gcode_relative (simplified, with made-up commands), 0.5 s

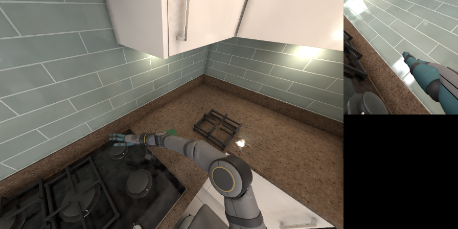R 58 629 88, -39 51 -77, -46 61 64, 21, tips 50 86 62, 22 115 87, 4 124 90. Base. Head 45 43. Camera -2 219 618, 52 52 -68, 71 -71 0

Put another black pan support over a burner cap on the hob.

G91 G1 X0.0 Y0.0 Z0.0 A0.0 B0.0 C0.0 S0.0
M100 (thumb) 5.6 -4.6 2.7
M100 (index) -1.8 -38.9 -3.7
M100 (middle) 0.0 -49.4 0.9
